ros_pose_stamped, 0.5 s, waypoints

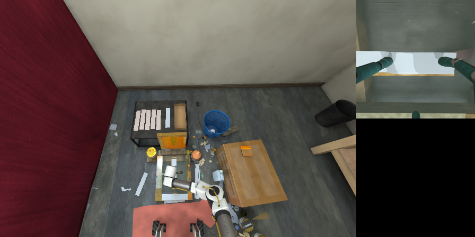R 611 55 134, 0 0 -100, -88 47 0, 107, tips 0 -52 206, 44 26 206, -66 39 200. Base. Head 0 62. Camera 507 -3 1458, 46 0 -89, 0 -100 0
pose: {position: {x: 0.6114, y: 0.0551, z: 0.1340}, orientation: {x: -0.515, y: 0.857, z: 0.002, w: 0.001}}
gripper: {position: 0.1071}
thumb: {thumb_x: 0.0000, thumb_y: -0.0518, thumb_z: 0.2060}
index: {index_x: 0.0444, index_y: 0.0255, index_z: 0.2058}
middle: {middle_x: -0.0663, middle_y: 0.0388, middle_z: 0.1998}
base: {forward: 0.0000, left: 0.0000, turn_left: 0.000}
head: {pan: 0.002, tilt: 1.084}

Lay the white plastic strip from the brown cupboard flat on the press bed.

pose: {position: {x: 0.6112, y: 0.0551, z: 0.1368}, orientation: {x: -0.515, y: 0.857, z: 0.002, w: 0.001}}
gripper: {position: 0.1366}
thumb: {thumb_x: 0.0000, thumb_y: -0.0755, thumb_z: 0.2032}
index: {index_x: 0.0657, index_y: 0.0377, index_z: 0.2030}
middle: {middle_x: -0.0664, middle_y: 0.0390, middle_z: 0.1998}
base: {forward: 0.0002, left: 0.0000, turn_left: 0.000}
head: {pan: 0.004, tilt: 1.083}
